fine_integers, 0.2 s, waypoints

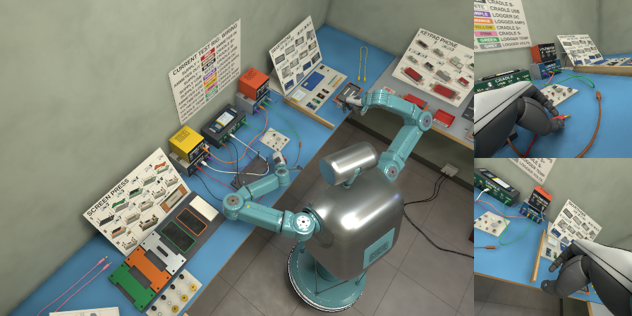R 469 -309 223, 0 4 -100, 100 -7 -1, 11, tips 15 29 124, 15 65 125, 6 44 74. L 527 18 17, 18 -57 -80, -97 3 -25, 1, tips 16 -35 124, 16 -59 126, 7 -43 75. Base. Camera -104 716 1474, 45 -29 -85, -55 -83 -1
46862,-30927,22343,-22715,-21239,-394,1078,1502,2867,12435,1495,6531,12525,622,4359,7431,52668,1835,1717,18418,-20599,8349,112,1638,-3503,12445,1556,-5917,12597,665,-4314,7474,0,0,0

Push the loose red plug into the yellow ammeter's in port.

46889,-30929,22328,-22712,-21233,-392,1045,1517,2872,12436,1480,6498,12517,660,4376,7437,52734,1896,1544,18435,-20596,8337,0,1525,-3831,12433,1650,-5452,12571,662,-4308,7477,0,-6,-2
